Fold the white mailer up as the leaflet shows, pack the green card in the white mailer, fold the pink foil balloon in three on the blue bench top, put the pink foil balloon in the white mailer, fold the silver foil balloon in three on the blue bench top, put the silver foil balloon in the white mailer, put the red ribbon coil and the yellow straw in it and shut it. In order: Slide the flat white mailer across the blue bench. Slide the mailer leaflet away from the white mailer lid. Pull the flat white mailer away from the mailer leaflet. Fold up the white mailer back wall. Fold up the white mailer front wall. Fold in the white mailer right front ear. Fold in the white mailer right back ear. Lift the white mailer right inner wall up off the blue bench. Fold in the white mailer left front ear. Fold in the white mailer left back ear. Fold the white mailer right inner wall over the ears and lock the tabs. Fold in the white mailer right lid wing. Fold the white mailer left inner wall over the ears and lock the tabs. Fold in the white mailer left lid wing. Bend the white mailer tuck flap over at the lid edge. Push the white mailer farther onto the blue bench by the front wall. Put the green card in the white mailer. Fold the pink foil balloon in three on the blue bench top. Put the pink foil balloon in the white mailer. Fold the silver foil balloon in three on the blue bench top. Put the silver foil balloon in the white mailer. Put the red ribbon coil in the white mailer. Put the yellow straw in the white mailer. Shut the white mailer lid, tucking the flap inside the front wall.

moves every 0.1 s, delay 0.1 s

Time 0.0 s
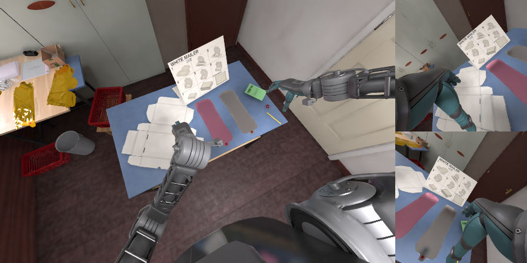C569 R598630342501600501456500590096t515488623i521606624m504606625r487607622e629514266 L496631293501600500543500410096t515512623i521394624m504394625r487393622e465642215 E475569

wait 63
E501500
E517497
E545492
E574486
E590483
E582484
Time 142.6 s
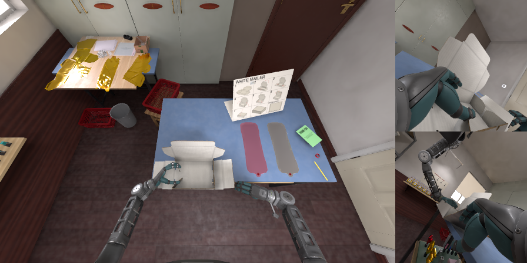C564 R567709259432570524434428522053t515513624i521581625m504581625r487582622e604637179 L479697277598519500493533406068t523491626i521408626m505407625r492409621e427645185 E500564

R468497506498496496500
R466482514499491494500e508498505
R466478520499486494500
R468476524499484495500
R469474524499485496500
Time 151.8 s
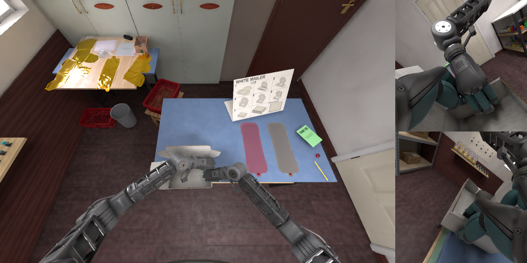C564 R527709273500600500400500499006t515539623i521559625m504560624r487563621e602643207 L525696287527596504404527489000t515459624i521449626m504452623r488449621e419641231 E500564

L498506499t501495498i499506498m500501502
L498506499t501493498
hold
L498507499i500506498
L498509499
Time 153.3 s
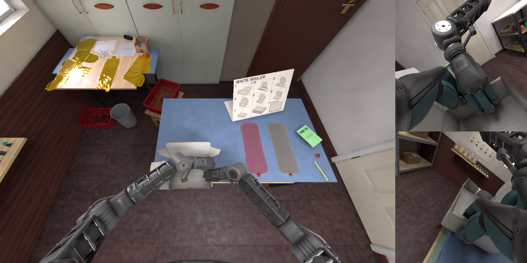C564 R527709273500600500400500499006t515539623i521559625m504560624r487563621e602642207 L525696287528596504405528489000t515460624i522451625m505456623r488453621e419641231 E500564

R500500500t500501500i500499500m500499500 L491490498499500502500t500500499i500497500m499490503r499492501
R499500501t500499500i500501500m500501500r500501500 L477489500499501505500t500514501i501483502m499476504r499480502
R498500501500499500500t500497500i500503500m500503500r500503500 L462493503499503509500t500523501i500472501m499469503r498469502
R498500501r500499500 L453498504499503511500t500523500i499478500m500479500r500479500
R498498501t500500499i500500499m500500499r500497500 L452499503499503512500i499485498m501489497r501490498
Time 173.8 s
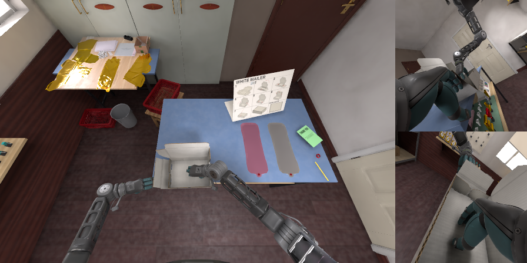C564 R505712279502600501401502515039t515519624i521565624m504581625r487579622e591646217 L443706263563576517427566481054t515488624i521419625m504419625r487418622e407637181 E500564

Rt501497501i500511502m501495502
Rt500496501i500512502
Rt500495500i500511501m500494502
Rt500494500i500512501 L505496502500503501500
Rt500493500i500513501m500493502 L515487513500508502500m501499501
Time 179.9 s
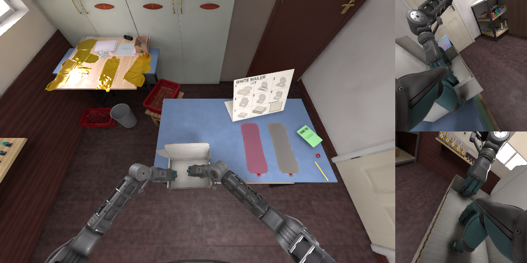C564 R505712279501600501401500515048t515515624i521579625m504577625r487579622e592646217 L464709273499600500400499494004t516460622i520441624m505440623r488436620e403638197 E500564

Ri501498501m500502501 Lt503476488i500514495m500507497r500501500
Lt503475488
hold
Rt500504500i500496501m500498501r500496500 Li499515495m500507497r500501500
R507508493t500505500i500495501m500496501r500495500 L503499499
R506496493498499496500r500495500 L503501499
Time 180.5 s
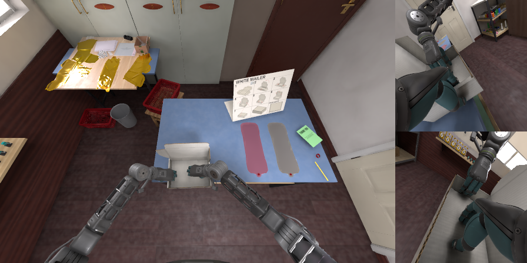C564 R505712279501600501401501515046t515516624i521579625m504577625r487577622e592646217 L464709273499600500400499495004t515459623i521441625m504440624r488438620e403638197 E500564

R499485496499496498500t500504500m500495500r500495500 Lt503474488i500516494m500509497r500501500
R488476504500493501500t500504500i500494500m500494500r500495500 L501501500
R482473508500491502500t500504500i500493500m500494500r500495500 L499501501
R482474506500491503500t500504500i500493500m500494500r500495500
R481475505500492504500t500504500i500493500m500494500r500495500
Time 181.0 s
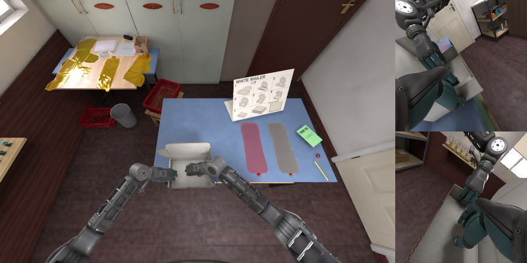C564 R501702280501600500400501504031t515523624i521569626m504568626r487569622e591645221 L465709273500600500400500495004t515459623i522441625m503440624r488438620e404638197 E500564

R479476506500493505500t500504500i500493500m500494500r500495500
R470481509500497508500t500504500i500493500m500494500r500495500
R460487510500501511500t500505500i500493500m500494500r500495500
R453490510500504513500t500505500i500493500m500494500r500495500e476502509
R452491511501506514500t500505500i500493499m500494499r500495500e477501509
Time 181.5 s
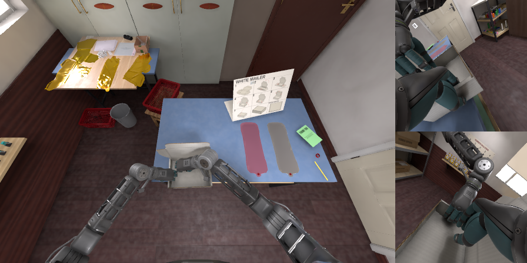C564 R484692284487599500401487499015t515529625i521559626m504559626r487562622e583645228 L465709273500600500400500494004t516459623i522441625m503440624r488438620e404638197 E500564

R460499509501505511500t500505500i500492499m500494499r500495500
R469508504500503507500t500505500m500494500r500494500
R481514500t500505500r500494500
R492514500500501502500t500505500r500495500
R498513500t500505500
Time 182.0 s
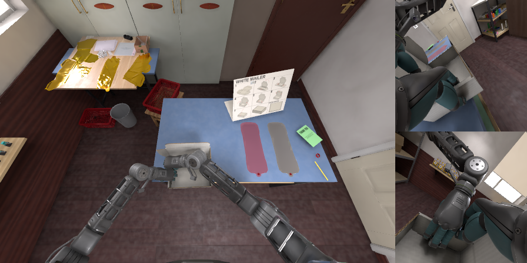C564 R467694287473596501404473505000t516536625i521550625m504551626r487553622e572646231 L465709273500600500400500495004t516459623i522441625m503440624r488438620e404638197 E500564

R500511500500500500500t500506500
R500507500t500505498i500497499m500499499
Rt500507497i499495498m500498499r500496500
Rt500507497m500499500r500500499
Rt501509497i499494498
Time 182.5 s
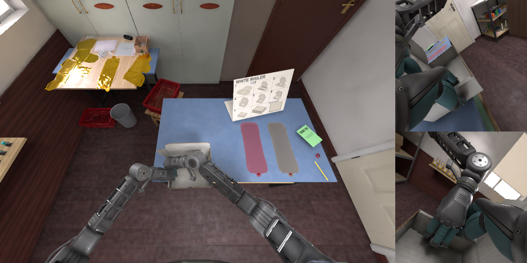C564 R466696287472596502404472505000t515540624i521550625m504549624r487550622e570646231 L465709273500600500400500495004t516459623i522441625m503440625r488438620e404638197 E500564

R502505499t501510497m500499500r500502500
R502506499t501511496i500493497m500498500
R502508499t502512496i500492497
Rt502513495m500498500
R503508499t502514495i499492497 Li498517493m501510496r500502500
Rt502515494i498491496m500498500
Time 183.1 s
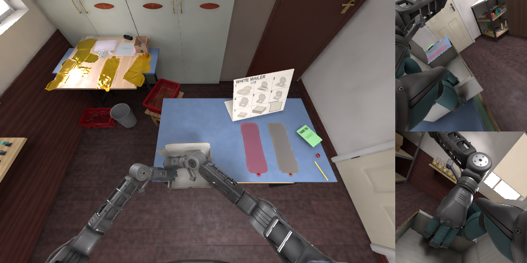C564 R466696287472596502404472505000t515542624i522550625m504548623r487551622e570646231 L465709273500600500400500495004t516459623i522440625m503440625r488438620e404638197 E500564

Rt502516494i498490496
Rt502517493m500497499
Ri499489495
Rt503518492 Lt503479490i499514494m501508496
R508500500t503512495i500493497m500501501r500503500 Lt501491497i500506498m500504499r500501500
R515491499499500498500t502497499i501508501m500508502r500511500 L501501500t500501500i500499500m500499500r500499500
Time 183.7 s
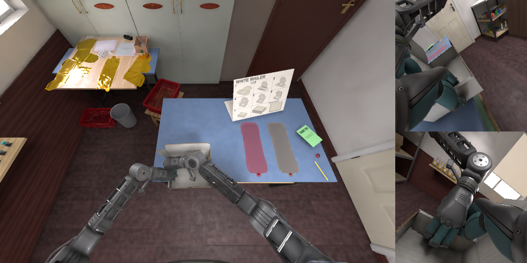C564 R466696287472596502404472505000t514543623i520551625m504549623r487551622e570646231 L465709273500600500400500495004t516459623i521440625m504440625r488439621e404638197 E500564

R528488497499501495500t501483501i501515500m500518501r500515501 Lt500503500i500497500m500497500r500497500
R539491495499502491500t500489502i501508500m500510501r500506500 L501501500t500504500i500496500m500496500r500495500
R545497489499505488500t500485502i500513499m500512501r500509500 L502501500r500498500
R545501483498508488500t500495501m500504501r500502499 L502500501500500500500t500504500i500497500m500497500
R543506481498509488500t500486500i500515499m500514500r500512500 L501492500t500507500i500497500r500499500
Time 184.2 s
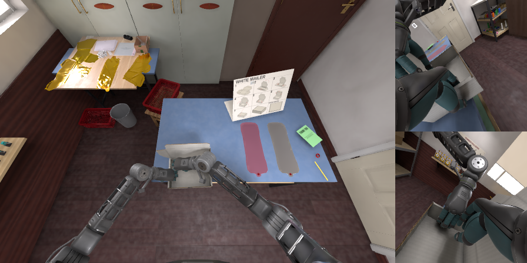C564 R485693284486599502402486510021t515529625i521565625m504565625r487565622e582646228 L466709273500600500400500495013t515464623i521436625m504436625r488435621e404638197 E500564

R543510483498507488500t500488500i500512500m500512500r500510500e524498478 L500481499t500507501i500498500r500498501
R539516490499502489500i500508500r500511500 L500466500t500506501
R534523496499496491500 L500457500
R523528502499489495500 L500467500t500502500
R510529504499485498500 L500487500
